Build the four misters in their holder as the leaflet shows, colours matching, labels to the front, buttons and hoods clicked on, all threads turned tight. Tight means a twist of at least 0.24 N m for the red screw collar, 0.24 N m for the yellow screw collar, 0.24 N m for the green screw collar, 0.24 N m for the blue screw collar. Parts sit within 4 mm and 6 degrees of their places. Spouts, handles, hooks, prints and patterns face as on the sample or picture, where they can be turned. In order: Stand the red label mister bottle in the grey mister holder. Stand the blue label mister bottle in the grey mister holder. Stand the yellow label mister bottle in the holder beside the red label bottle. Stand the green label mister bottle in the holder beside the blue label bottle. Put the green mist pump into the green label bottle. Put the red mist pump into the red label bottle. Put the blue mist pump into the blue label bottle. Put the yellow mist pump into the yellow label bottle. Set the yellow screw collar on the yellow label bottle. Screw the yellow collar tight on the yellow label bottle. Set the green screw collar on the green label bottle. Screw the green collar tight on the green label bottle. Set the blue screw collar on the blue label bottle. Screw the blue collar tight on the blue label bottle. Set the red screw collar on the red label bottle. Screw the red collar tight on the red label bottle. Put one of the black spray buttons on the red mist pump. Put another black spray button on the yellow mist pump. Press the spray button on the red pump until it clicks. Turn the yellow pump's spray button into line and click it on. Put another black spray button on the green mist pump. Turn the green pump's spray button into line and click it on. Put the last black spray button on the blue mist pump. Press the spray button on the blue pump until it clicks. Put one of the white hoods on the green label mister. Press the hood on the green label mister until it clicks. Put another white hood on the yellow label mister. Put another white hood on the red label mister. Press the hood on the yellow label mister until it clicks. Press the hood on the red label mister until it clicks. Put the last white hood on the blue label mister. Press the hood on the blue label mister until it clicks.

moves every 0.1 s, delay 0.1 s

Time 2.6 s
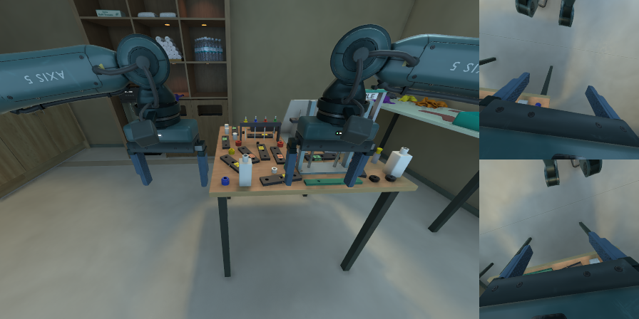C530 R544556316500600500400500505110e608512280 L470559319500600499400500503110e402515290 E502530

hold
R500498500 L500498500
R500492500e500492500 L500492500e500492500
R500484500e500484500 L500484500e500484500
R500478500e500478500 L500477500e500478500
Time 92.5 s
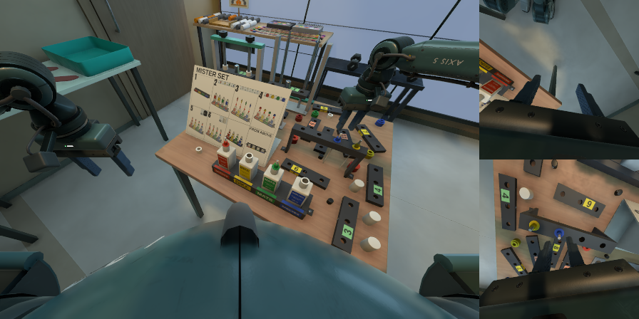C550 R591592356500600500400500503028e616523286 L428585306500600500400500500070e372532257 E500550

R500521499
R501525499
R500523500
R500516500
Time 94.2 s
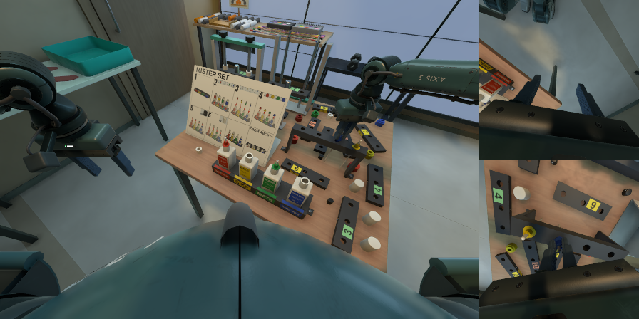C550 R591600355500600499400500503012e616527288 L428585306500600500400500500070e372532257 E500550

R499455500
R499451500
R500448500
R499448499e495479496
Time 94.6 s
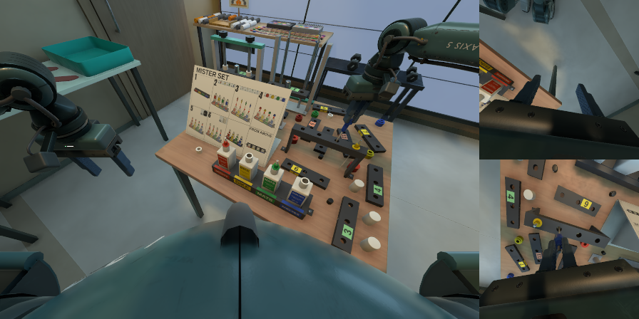C550 R591581355500600500400500503012e616520285 L428585306500600500400500500070e372532257 E500550

R494450494
R488455487
R479469476
R471483468
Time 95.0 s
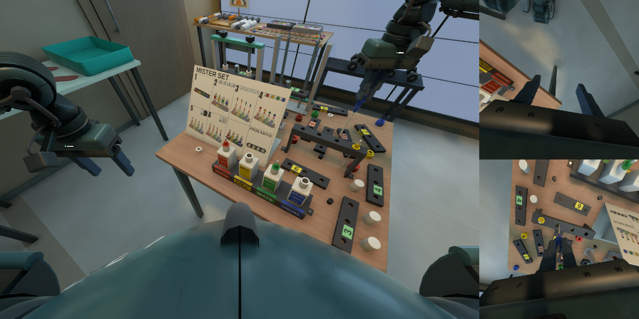C550 R587561352500600500400500503012e614512283 L428585306500600500400500500070e372532257 E500550

R467497464
R465505462e506495489
R466510462e505496490
R466511461e503497493
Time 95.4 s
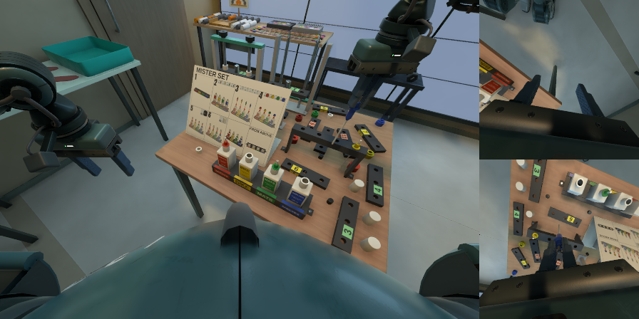C550 R573560337501600500400501503012e617509277 L428585306500600500400500500070e372532257 E500550

R466511461e501497496
R466510463
R468509466499501500500
R472508470
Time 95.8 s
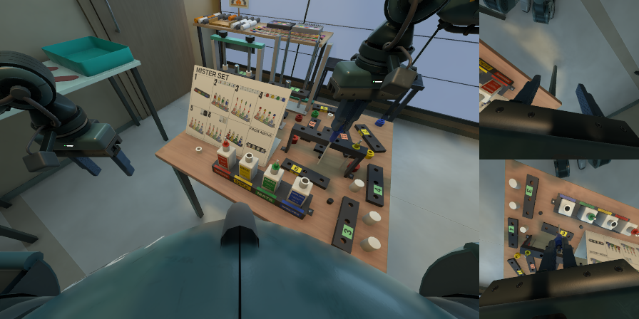C550 R559565321501600500400501503012e618508275 L428585306500600500400500500070e372532257 E500550

R480507478
R488505486
hold
hold
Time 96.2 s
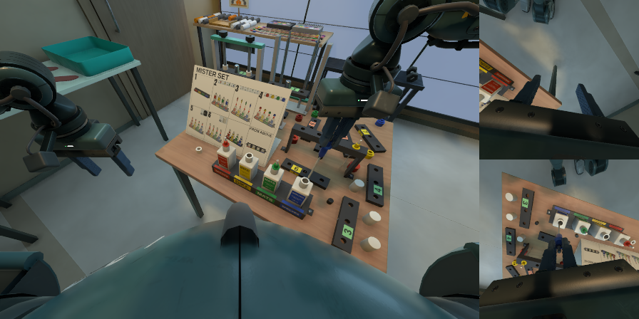C550 R552567313501600499400501504012e616506277 L428585306500600500400500500070e372532257 E500550

R500500500
hold
R500501500
R499505500501500501500
R499510500501500502500
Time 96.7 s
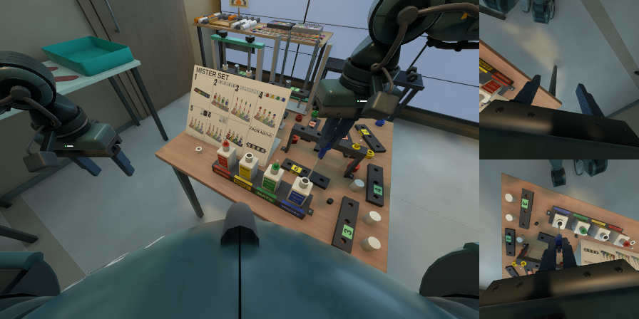C550 R551567313501600499400501504012e616506277 L428585306500600500400500500070e372532257 E500550

R499518499
R499525500e501506504
R500533500e500508506
R500538500e500511508
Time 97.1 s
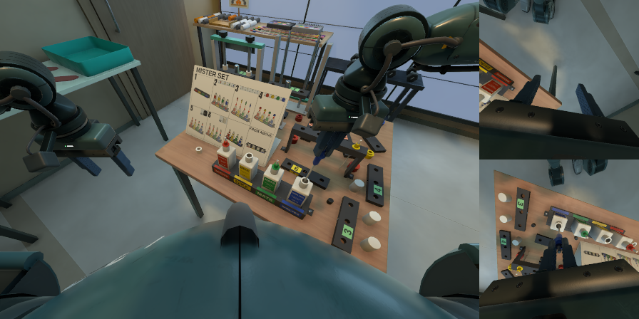C550 R551576313499600500400499504012e617509278 L428585306500600500400500500070e372532257 E500550

R500540500e499513510
R500539500e498513510
R500532501
R500526501
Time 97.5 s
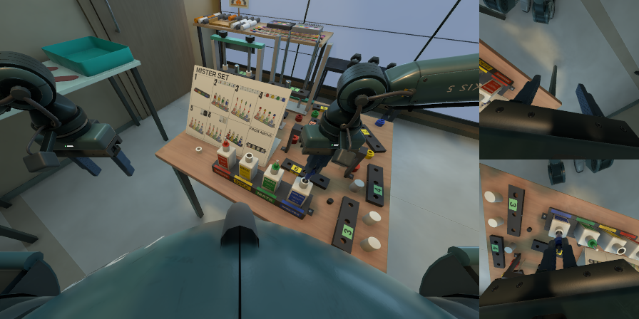C550 R551592312499600500400499504012e616514282 L428585306500600500400500500070e372532257 E500550

R500523500
R499521500
R499515500
R500510500
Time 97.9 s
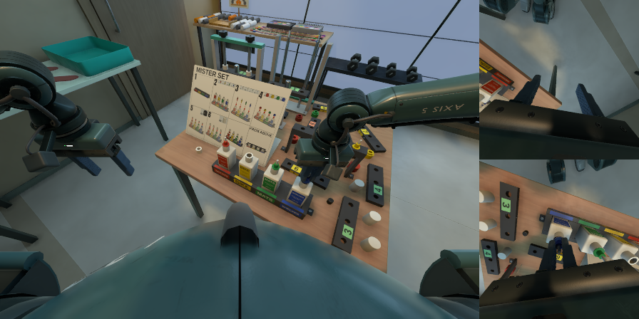C550 R551602313499600500400499504012e615518285 L428585306500600500400500500070e372532257 E500550

R500505500
hold
hold
R500504500500500501516
hold
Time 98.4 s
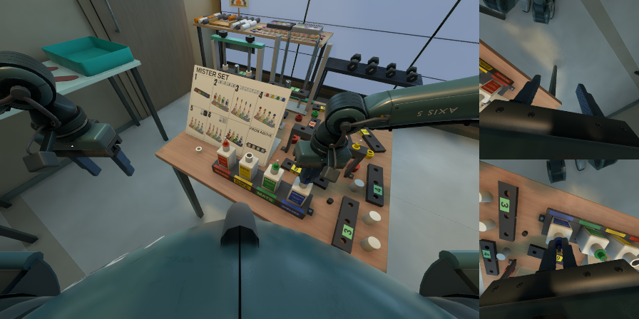C550 R551602313499600500400499504012e615519286 L428585306500600500400500500070e372532257 E500550

hold
hold
R501499500
R501494500
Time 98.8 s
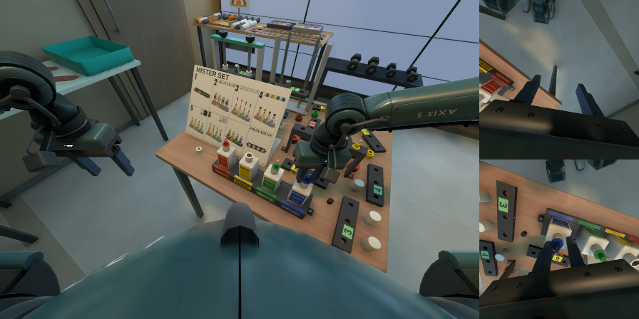C550 R551603313499600500400499504028e615519286 L428585306500600500400500500070e372532257 E500550

R502485500
R505476499e505488489
R512471497
R521468494500499499500
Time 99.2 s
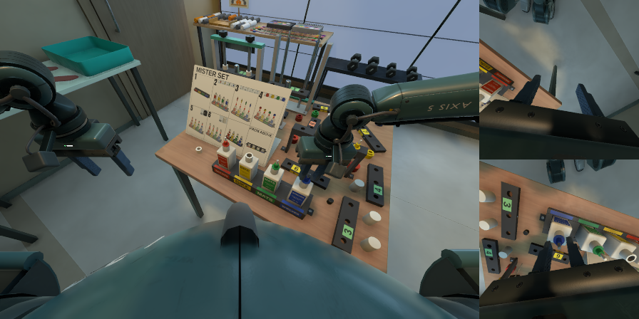C550 R552598312498600500400498504028e617517283 L428585306500600500400500500070e372532257 E500550

R531472491
R539480490500498499500
R542490490500498499500
R540496490500498499500
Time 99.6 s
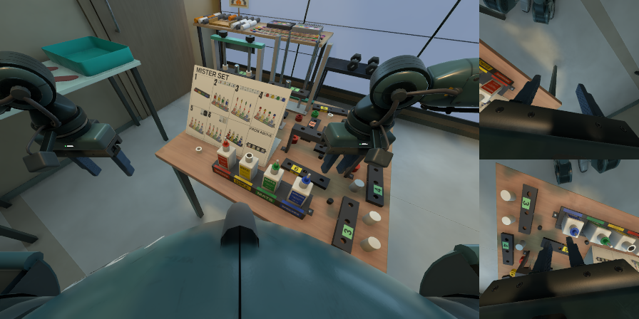C550 R564586309499600500400499502028e626518269 L428585306500600500400500500070e372532257 E500550

R532499492
R522500495
R512500497
hold
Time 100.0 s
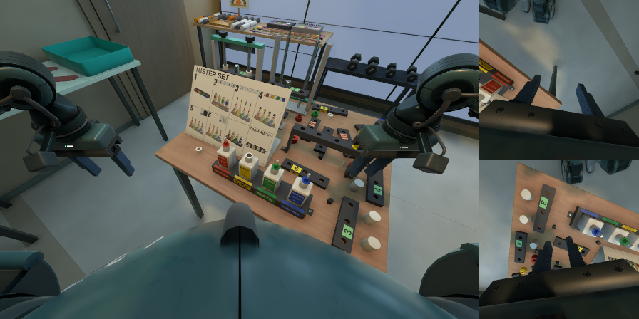C550 R577585306499600500400499500028e634526256 L428585306500600500400500500070e372532257 E500550

hold
hold
B499499499
B498496495
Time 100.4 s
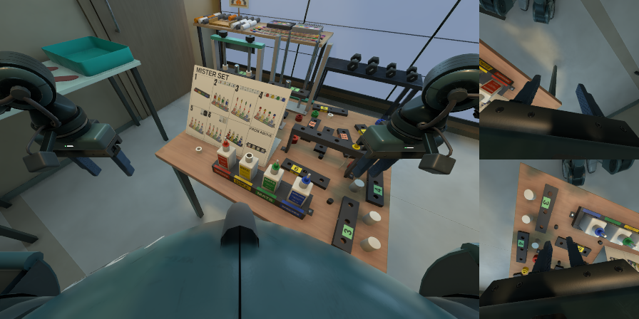C550 R578585305500600500400500500028e634526255 L428585306500600500400500500070e372532257 E500550

B497493489
B495489483
B493485477
B491481472
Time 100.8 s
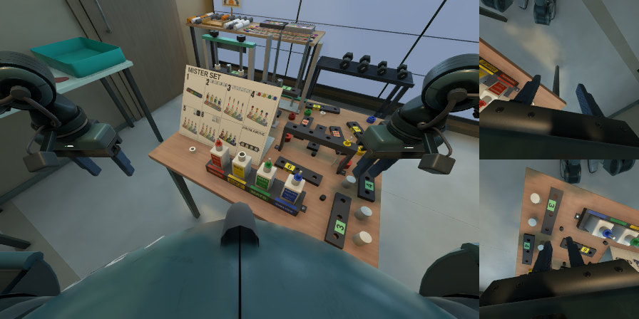C550 R578585305500600500400500500028e633526257 L429585306500600500400500500070e371532256 E500550

B489478467
B487475463
B486472458
B485470454
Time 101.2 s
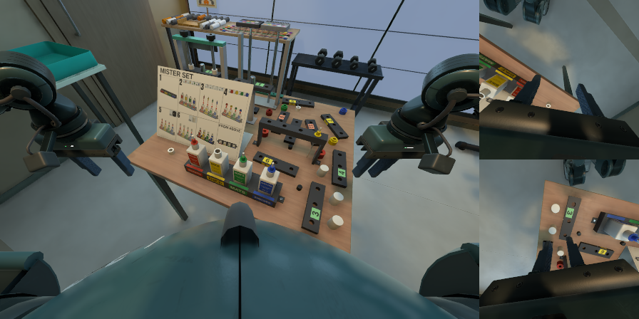C550 R578585305500600500400500500028e632526258 L429585306500600500400500500070e370532256 E500550

B483468450
B482466447
B481464444
B481463443
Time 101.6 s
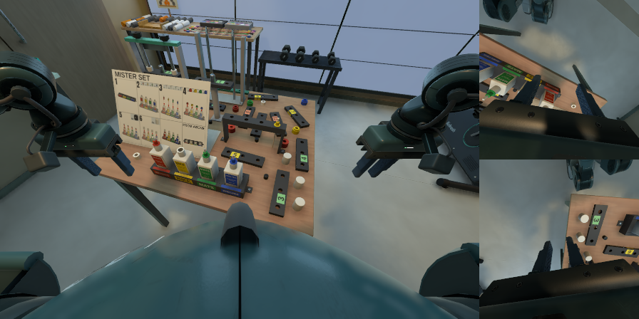C550 R578585305500600500400500500028e631526259 L429585306500600500400500500070e369532255 E500550

B480461441
B480461440
B480461440
R500500500 B479461440
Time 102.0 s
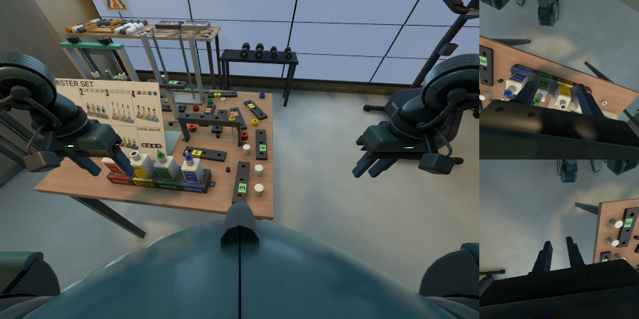C550 R578585305500600500400500500028e634526255 L428585306500600500400500500070e372532257 E500550

B480462441
B480463442
B481464445
B482466448
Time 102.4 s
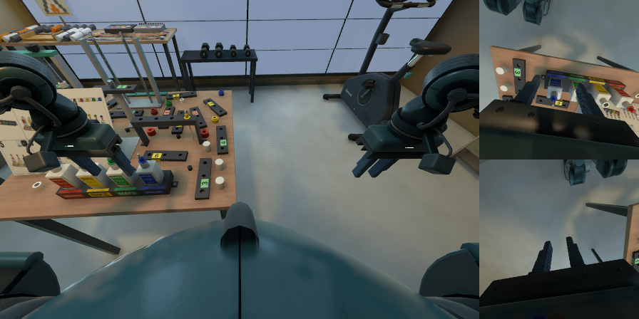C550 R578585305500600500400500500028e631526259 L428585306500600500400500500070e369532255 E500550

B484467450
B485470454
B486473458
B488476463
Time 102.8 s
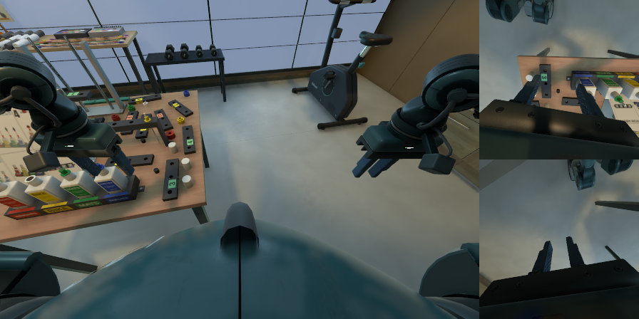C550 R578585305500600500400500500028e632526258 L428585306499600500400499500070e370532256 E500550

B490478467
B491482473
B493486479
B495490484
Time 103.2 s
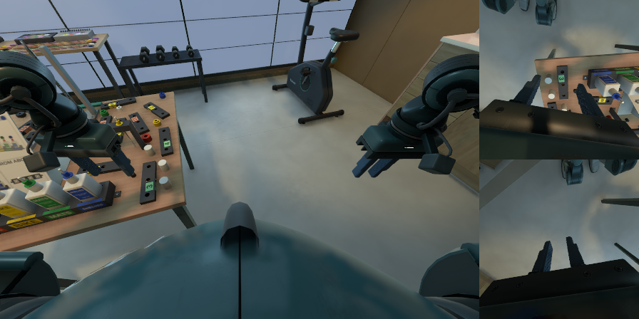C550 R578585305500600500400500500028e633526256 L428585306499600500400499500070e370532256 E500550

B497493490
B499497495
hold
hold
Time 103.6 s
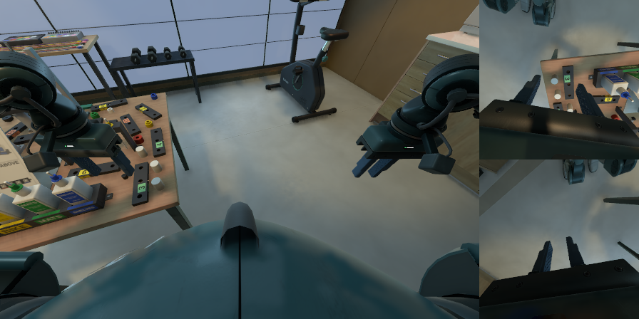C550 R578585305500600500400500500028e634526255 L428585306499600500400499500070e372532257 E500550

hold
hold
hold
B501499502
